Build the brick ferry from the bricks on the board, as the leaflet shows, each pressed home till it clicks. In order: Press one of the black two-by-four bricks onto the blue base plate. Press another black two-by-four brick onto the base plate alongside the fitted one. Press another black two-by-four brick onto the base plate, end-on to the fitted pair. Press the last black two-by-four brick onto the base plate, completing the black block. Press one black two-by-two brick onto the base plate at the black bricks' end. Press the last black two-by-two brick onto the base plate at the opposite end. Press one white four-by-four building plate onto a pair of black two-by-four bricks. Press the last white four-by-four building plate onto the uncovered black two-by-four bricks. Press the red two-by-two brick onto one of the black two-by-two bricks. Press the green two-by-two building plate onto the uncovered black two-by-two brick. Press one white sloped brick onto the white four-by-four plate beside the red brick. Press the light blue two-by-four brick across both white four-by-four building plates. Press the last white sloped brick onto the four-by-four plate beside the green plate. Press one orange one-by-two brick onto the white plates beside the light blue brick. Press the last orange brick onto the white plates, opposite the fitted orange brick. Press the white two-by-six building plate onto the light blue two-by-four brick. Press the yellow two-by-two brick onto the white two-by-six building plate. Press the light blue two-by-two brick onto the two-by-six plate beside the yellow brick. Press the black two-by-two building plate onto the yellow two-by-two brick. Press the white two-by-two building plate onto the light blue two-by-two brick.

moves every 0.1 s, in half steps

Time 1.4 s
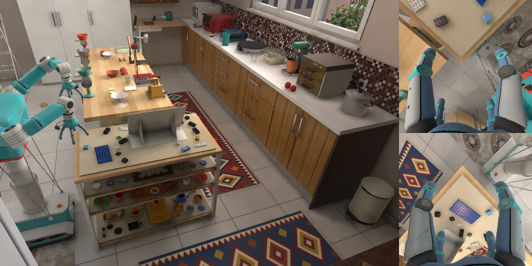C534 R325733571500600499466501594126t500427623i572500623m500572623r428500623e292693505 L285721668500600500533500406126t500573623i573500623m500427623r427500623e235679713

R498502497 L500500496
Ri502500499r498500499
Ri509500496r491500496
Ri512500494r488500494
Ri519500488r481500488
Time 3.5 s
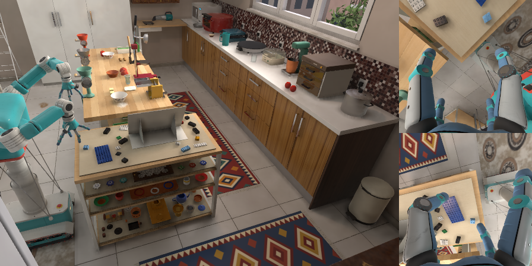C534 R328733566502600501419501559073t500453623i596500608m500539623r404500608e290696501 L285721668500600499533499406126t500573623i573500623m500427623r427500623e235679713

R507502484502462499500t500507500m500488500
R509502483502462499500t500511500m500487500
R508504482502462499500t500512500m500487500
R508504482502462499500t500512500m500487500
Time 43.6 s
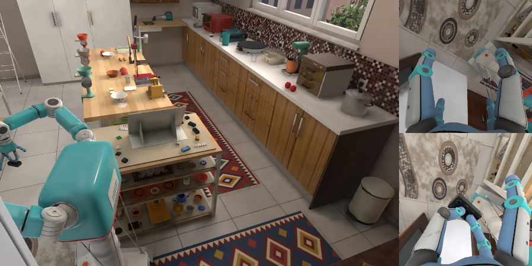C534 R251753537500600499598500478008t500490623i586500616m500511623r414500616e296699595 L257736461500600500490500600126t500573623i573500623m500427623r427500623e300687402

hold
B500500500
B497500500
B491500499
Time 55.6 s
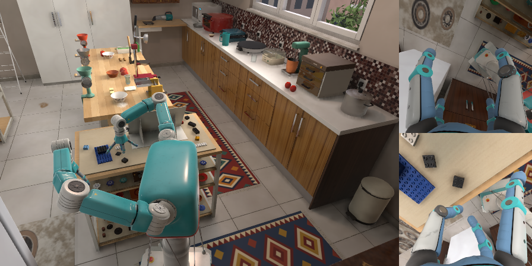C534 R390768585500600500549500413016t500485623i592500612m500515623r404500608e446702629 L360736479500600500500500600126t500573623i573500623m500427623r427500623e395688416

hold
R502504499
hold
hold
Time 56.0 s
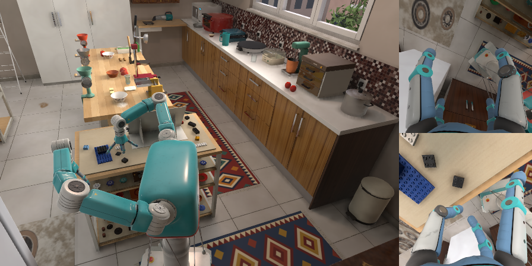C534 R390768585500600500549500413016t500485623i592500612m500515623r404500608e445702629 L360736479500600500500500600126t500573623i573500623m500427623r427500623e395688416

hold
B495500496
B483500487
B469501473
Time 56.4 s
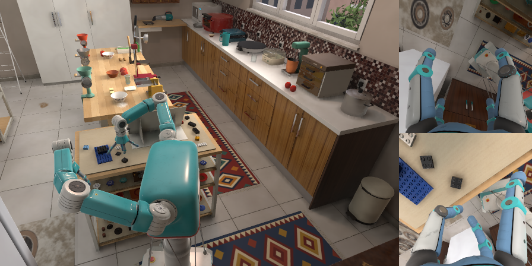C534 R393769585501600500548500412016t500485623i592500612m500515623r404500608e450702629 L362736479501600500501500600126t500573623i573500623m500427623r427500623e398688417

R511498503 L511496503 B457501461
B451500457
B453499456
R500502500 B462499458
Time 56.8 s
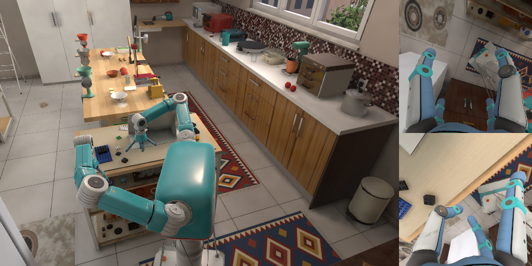C534 R423768590500600500541500409016t500485623i592500612m500515623r404500608e482702629 L383735488500600500510500600126t500573623i573500623m500427623r427500623e412688422

B476498465
R496504500
hold
R495502499 L496504498
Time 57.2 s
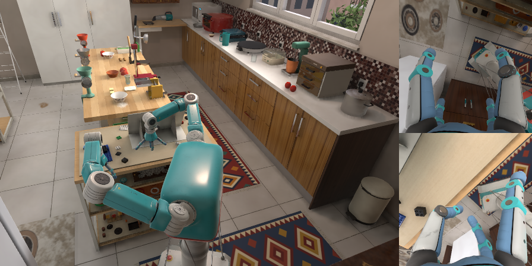C534 R434768594500600500535500406016t500485623i592500612m500515623r404500608e496702630 L388736494500600500515500599126t500573623i573500623m500427623r427500623e414688427

hold
hold
hold
R500504500
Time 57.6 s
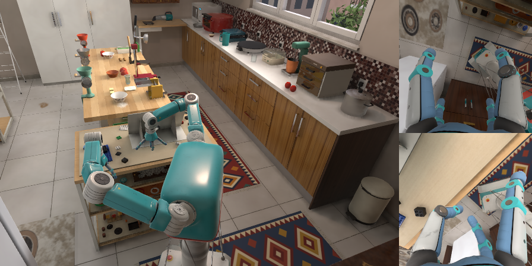C534 R435768594500600500535500406016t500485623i592500612m500515623r404500608e496702630 L389736494500600500516500599126t500573623i573500623m500427623r427500623e414688427

hold
hold
hold
R502494499 B500500500
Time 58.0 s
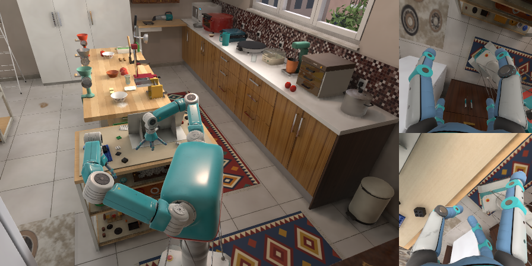C534 R435768594500600500535500406016t500485623i592500612m500515623r404500608e496702630 L389736494500600500516500599126t500573623i573500623m500427623r427500623e414688427

R504482502
R510466510
R518456522
R536458546
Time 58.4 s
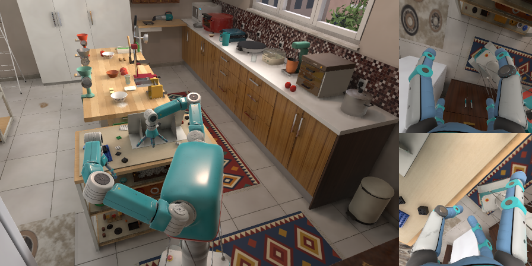C534 R437761597500600500535500406016t500485623i592500612m500515623r404500608e501700629 L389736494500600500516500599126t500573623i573500623m500427623r427500623e414688427

R554462566500498500500
R563472577
R563480581
R563486581500498500500
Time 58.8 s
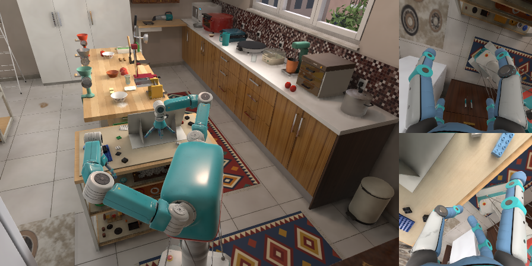C534 R449755612500600500536500407016t500485623i592500612m500515623r404500608e520698627 L389736494500600500516500599126t500573623i573500623m500427623r427500623e414688427

R565488580
R567488579502496499500e569502479
R566490577502494499500e561504478
R568492576500492500500e558504476
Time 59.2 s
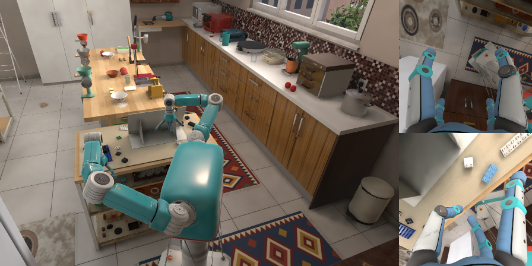C534 R463752629500600500539500408016t500485623i592500612m500515623r404500608e535698623 L389736494500600500516500599126t500573623i573500623m500427623r427500623e414688427

R573494573500492500500e555504475
R577496569502490499500e552504474
R580500567502490499500e547502473
R582502566500492500500e542504473
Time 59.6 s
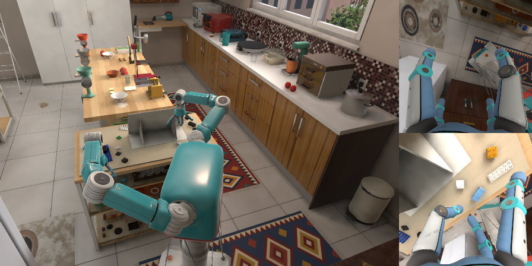C534 R480751644500600500545500410016t500485623i592500612m500515623r404500608e546699617 L389736494500600500516500599126t500573623i573500623m500427623r427500623e414688427

R579500565e535506477
R578504566502498499500e527506482
R577508569502498499500e518502487
R573514573e507504496
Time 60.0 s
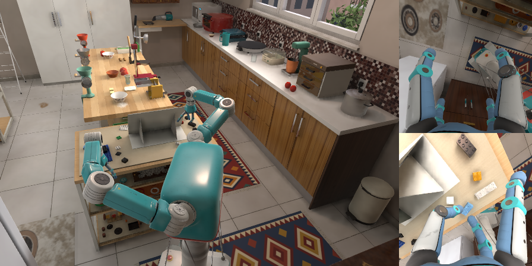C534 R497751659500600500547500412016t500485623i592500612m500515623r404500608e552700613 L389736494500600500516500599126t500573623i573500623m500427623r427500623e414688427

R565522576e497508506
R550536578
R535550579502498499500
R516564576
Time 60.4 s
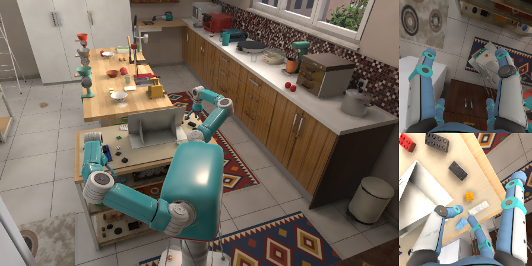C534 R508758675500600499547500412016t500485623i592500612m500515623r404500608e549702616 L389736494500600500516500599126t500573623i573500623m500427623r427500623e414688427

R501576569500498500500
R488584558e439522538
R483586549503498501500
R485576534503498501500
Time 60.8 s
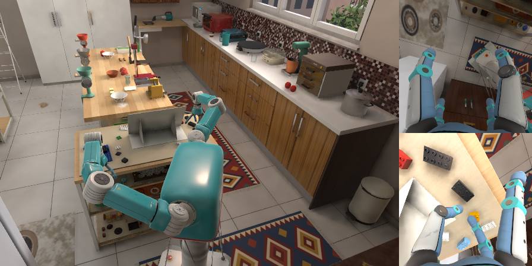C534 R507775689500600499549500413016t500485623i592500612m500515623r404500608e535706625 L389736494500600500516500599126t500573623i573500623m500427623r427500623e414688427

R493562520
R498544508e463494512
R499530503
R502516499
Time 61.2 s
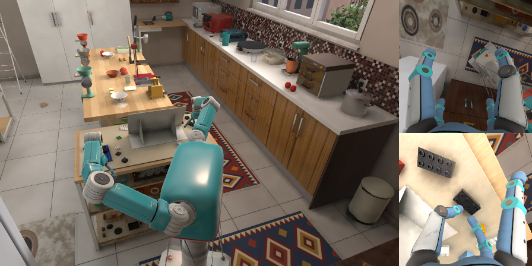C534 R506785691500600500549500413016t500485623i592500612m500515623r404500608e527705628 L389735494500600500516500599126t500573623i573500623m500427623r427500623e414688427

hold
hold
R504510500
R507520500
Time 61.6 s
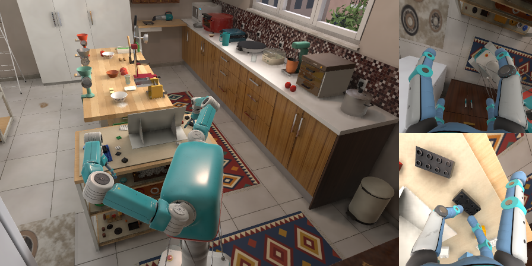C534 R506786691500600500549500413016t500485623i592500612m500515623r404500608e527706628 L389736494500600500516500599126t500573623i573500623m500427623r427500623e414688427

R507528500
R506530499e474494506
R504524500e475494505
R503516501
